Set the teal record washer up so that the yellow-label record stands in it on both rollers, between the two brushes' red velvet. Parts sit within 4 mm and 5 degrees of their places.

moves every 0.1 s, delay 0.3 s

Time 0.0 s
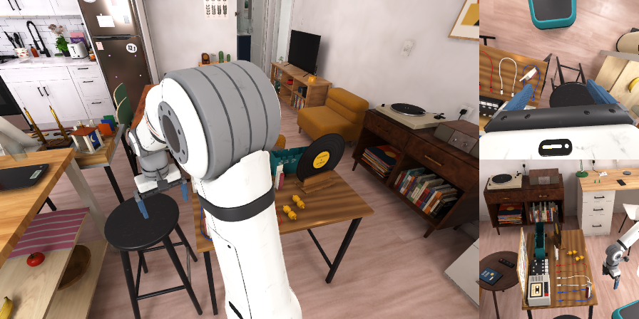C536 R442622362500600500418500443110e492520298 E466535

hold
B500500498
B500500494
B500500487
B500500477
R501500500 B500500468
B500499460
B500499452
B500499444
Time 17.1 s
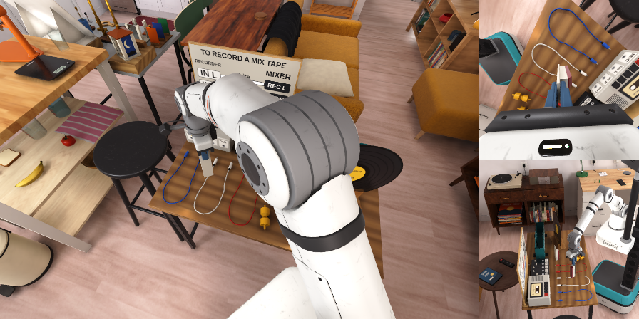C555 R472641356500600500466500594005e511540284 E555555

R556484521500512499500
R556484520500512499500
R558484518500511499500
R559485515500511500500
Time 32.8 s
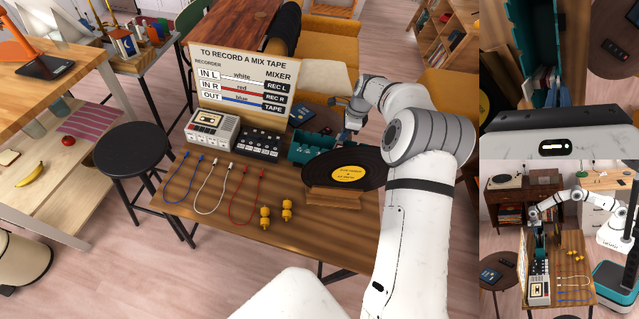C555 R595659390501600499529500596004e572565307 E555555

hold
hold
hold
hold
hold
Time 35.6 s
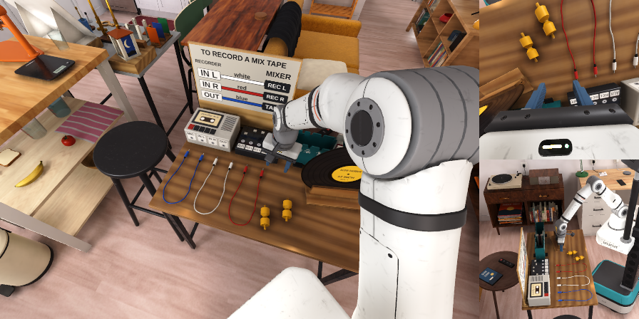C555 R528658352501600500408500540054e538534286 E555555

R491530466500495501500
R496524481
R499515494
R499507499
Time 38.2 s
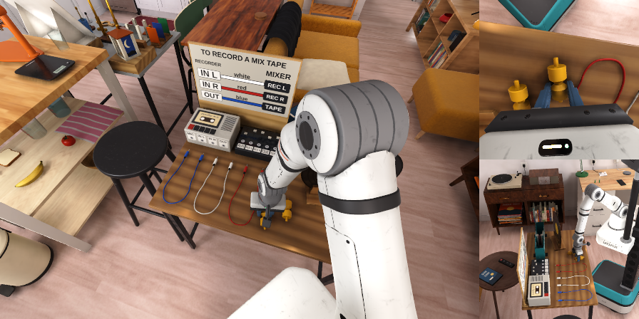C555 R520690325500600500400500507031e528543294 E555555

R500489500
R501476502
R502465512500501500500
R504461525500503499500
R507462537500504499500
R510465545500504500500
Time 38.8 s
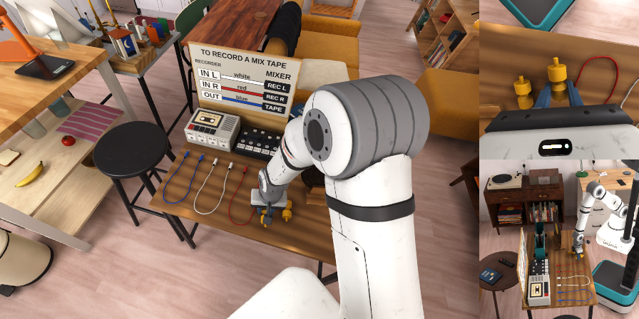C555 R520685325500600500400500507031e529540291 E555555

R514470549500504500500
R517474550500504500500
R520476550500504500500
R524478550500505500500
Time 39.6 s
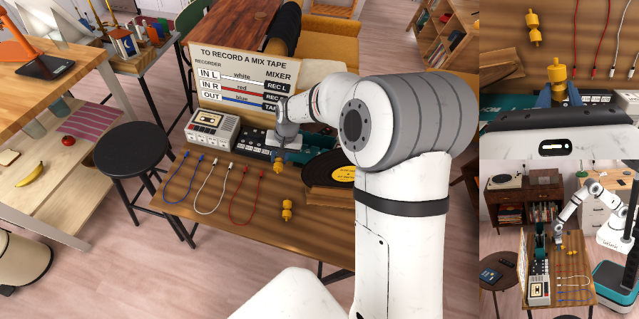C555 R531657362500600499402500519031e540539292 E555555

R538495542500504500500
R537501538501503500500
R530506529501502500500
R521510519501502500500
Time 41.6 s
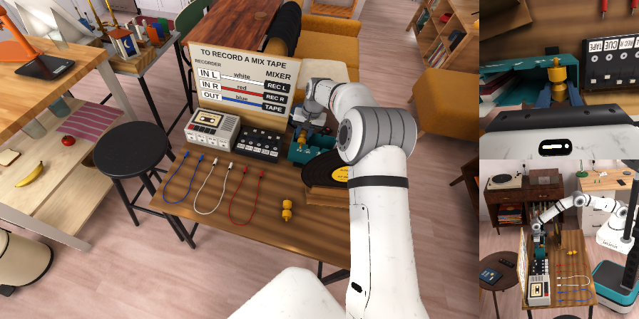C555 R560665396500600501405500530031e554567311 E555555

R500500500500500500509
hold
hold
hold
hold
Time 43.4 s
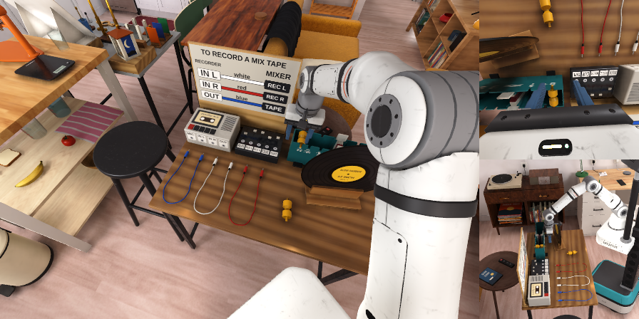C555 R544640371500600501403500525055e546536289 E555555

R486520454499497500500
R500532462499497501500
R511543469
R516550479499498500500
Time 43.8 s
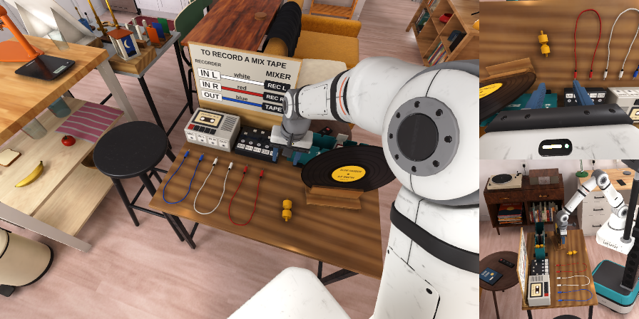C555 R532642348501600501402500522055e541525276 E555555

R517552486
R513547492500498500500
R508539496
R503526499
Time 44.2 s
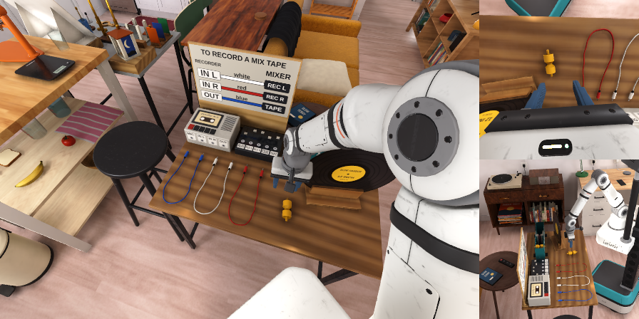C555 R535660335500600500402500518055e541527278 E555555

R501514500
R501505500
hold
hold
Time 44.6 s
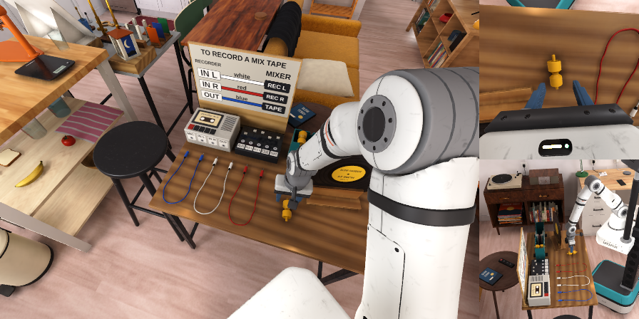C555 R539676332500600500401500516055e542536289 E555555

R503506499
R507513499500500500492
R506520500
R502522500
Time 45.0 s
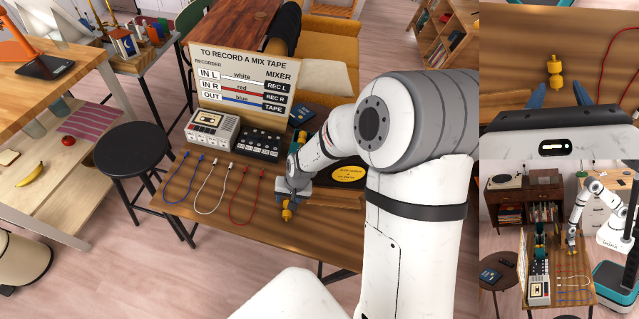C555 R539678332500600500401500517055e542537290 E555555

R500520500
R500514500
R500507500
hold
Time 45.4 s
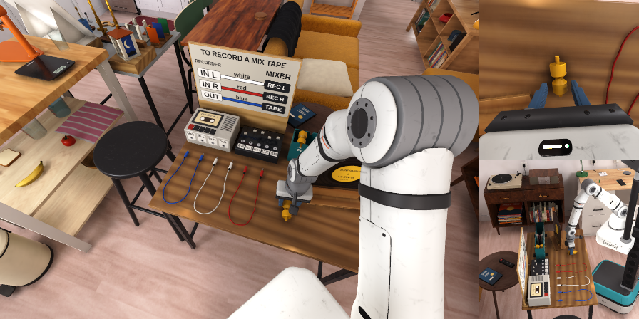C555 R541686332500600500401500517047e543542295 E555555

hold
R500499500500500500460
R500499500500500500460
R500500500500500500460
R500500499500500500460
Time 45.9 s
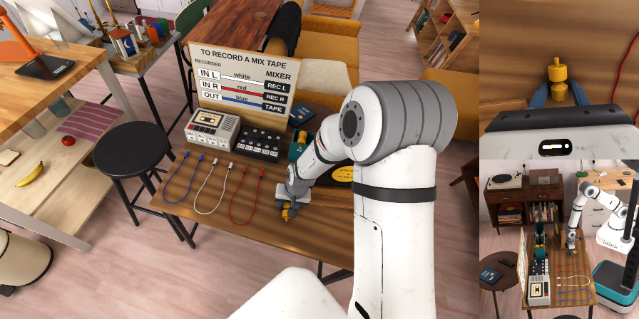C555 R541690332500600500401500517047e543545298 E555555

R500500499500500500467
hold
hold
hold
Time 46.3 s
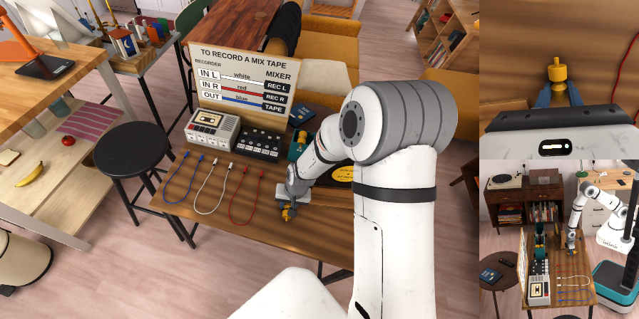C555 R541690332500600500401500517031e543545298 E555555

R500487500
R502474499
R512462492
R523456486
R534456482
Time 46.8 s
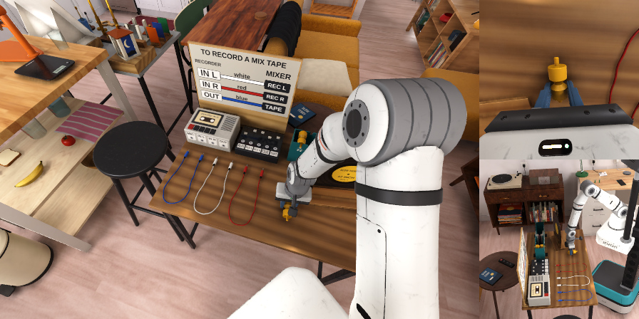C555 R541688332500600500401500517031e543543296 E555555

R541459480
R546463480499501500500
R549466482499502499500
R552470486
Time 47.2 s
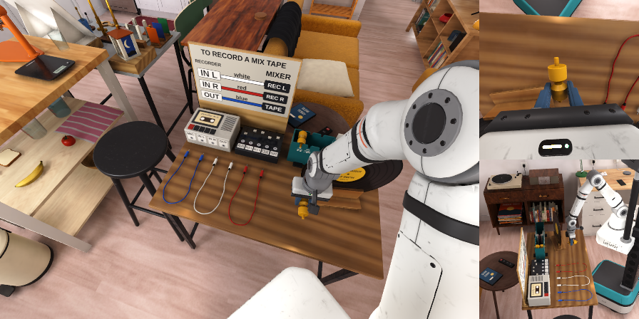C555 R553668326500600501401500516031e549530282 E555555

R555473489500502499500
R558476493500502500500
R560479498499502500500
R561483503499502499500
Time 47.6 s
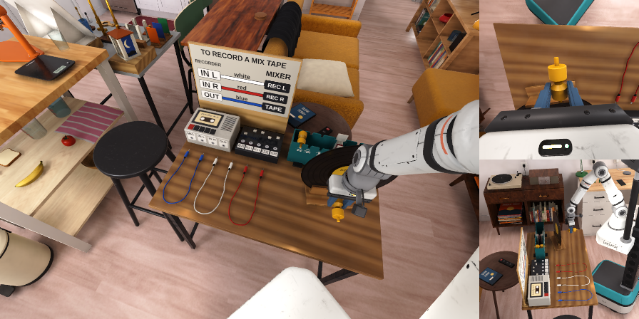C555 R575653319500600500402500518031e559521267 E555555

R561486508500502499500
R561489513500502499500
R560491518500502499500
R557494526500502499500
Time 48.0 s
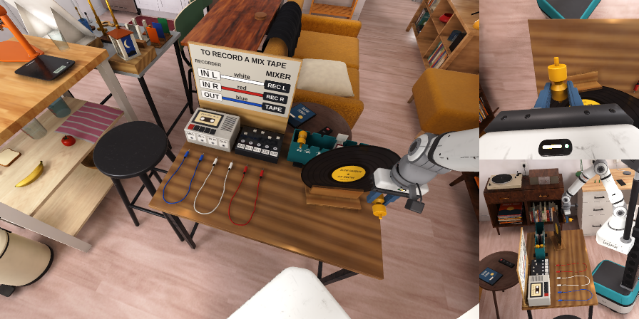C555 R600645318499600500402499522031e568519261 E555555

R552496534500502499500
R542500544500502499500
R530503552500502500500
R514507558
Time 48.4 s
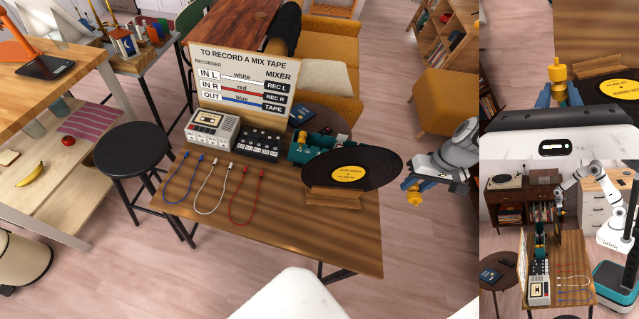C555 R625641328500600500403500524031e580526266 E555555

R500510561501501499500
R489514560501502499500
R483518556
R483523545501501500500
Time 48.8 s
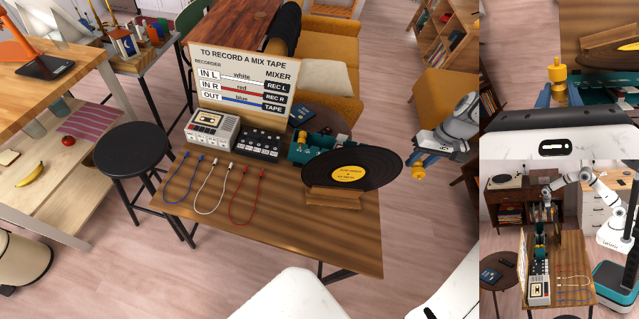C555 R636643351500600499404500527031e589540280 E555555

R486525532
R491520517
R496513505
R499506500
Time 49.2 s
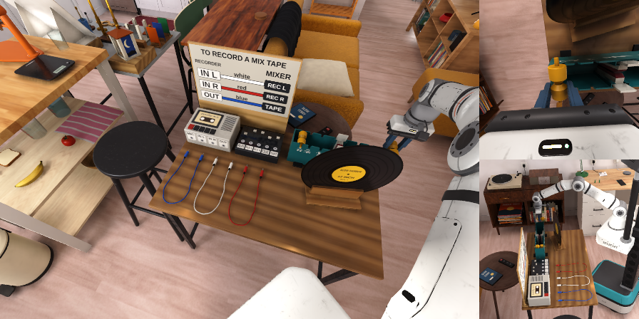C555 R630651372500600500404500529031e589556295 E555555

hold
hold
hold
R500506501
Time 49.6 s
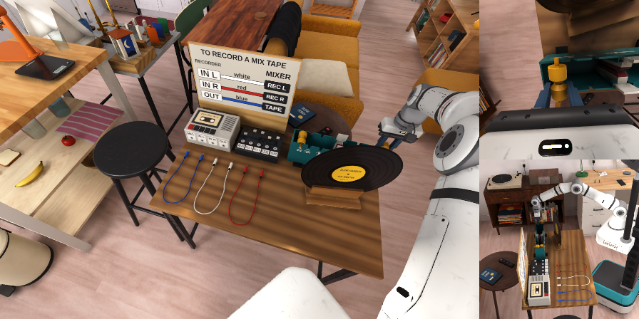C555 R628656375500600500404500529031e589561299 E555555

R501512503
R500515502501500500500
R500514500
R500513499
R500513500
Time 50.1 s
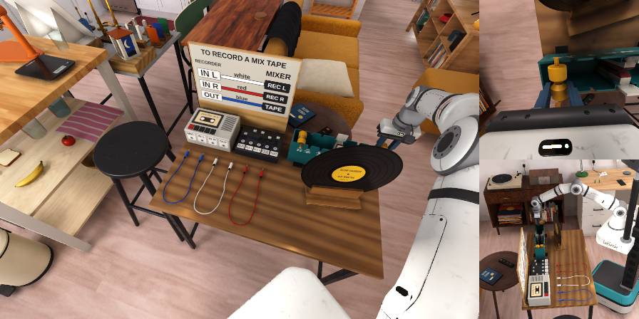C555 R628659375500600500404500529031e589563299 E555555

R500508500
hold
hold
R500501500500500500510
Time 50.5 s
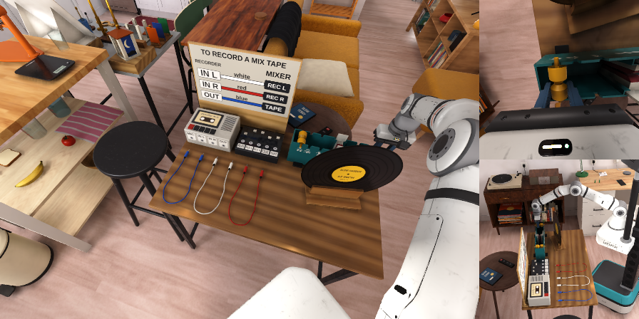C555 R628665375500600501404500529031e590566300 E555555

R500501500500500500509
hold
hold
hold
hold
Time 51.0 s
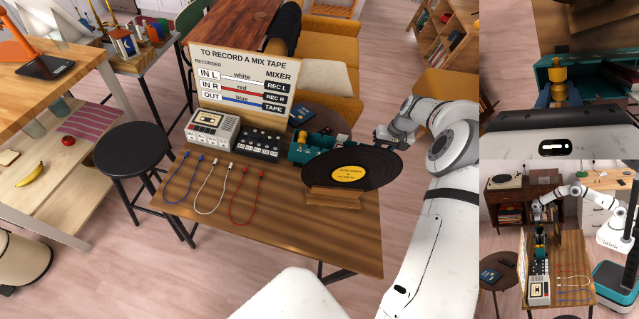C555 R628665376500600501404500529034e590566301 E555555

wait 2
R500487500
R499472500500501500500
R496457498500506500500
R492449495499512501505
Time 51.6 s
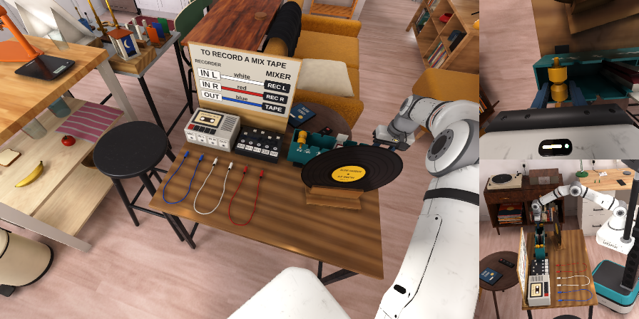C555 R628665375500600501404500529040e590566301 E555555

R482447490499520501500
R470451484500527500500
R459458480500531500500
R453465479499534500500
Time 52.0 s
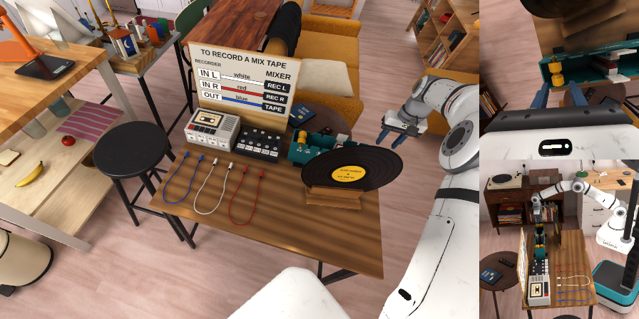C555 R626646374499600501409499541044e587557297 E555555

R451467482499536500500
R450465485499537501500
R450464486499536501500
R451465487499534500500
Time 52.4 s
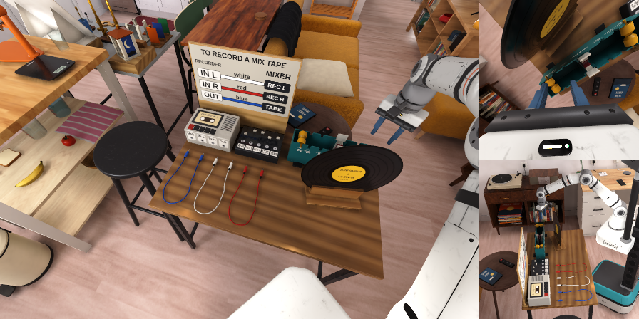C555 R611630367500600501433499575045e576539286 E555555

R453469485500530500500
R456474484500525500500
R465483486500517501500
R475493490499510501500
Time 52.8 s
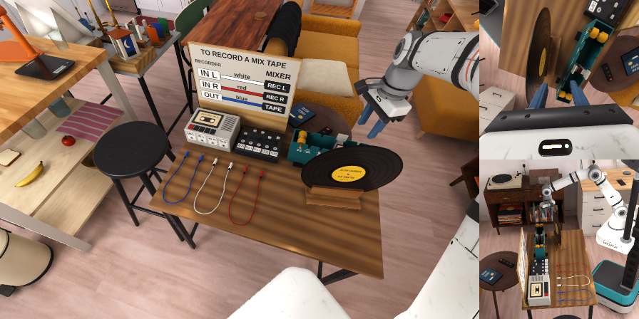C555 R586613360501600500487500599045e564527275 E555555

R487502495499505501500
R496506498
R500505500500500500500
hold
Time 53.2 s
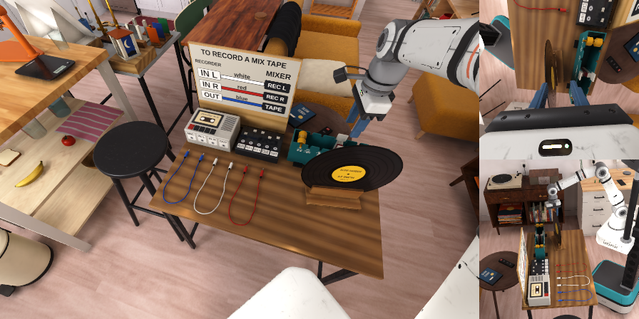C555 R573607354500600500510500600045e557521267 E555555

hold
hold
R509501494
R519503487
R525505483
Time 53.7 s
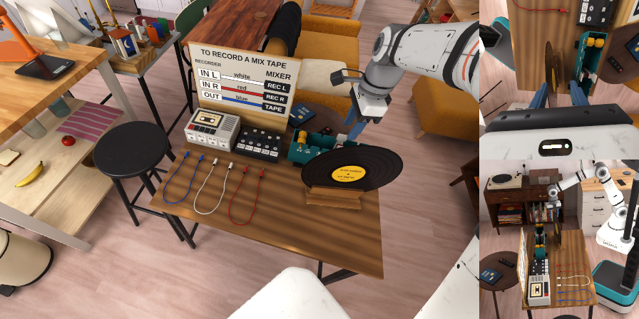C555 R572609354500600500510500599045e556521267 E555555

R525509484500500500478
R519518488
R513526493
R509526498
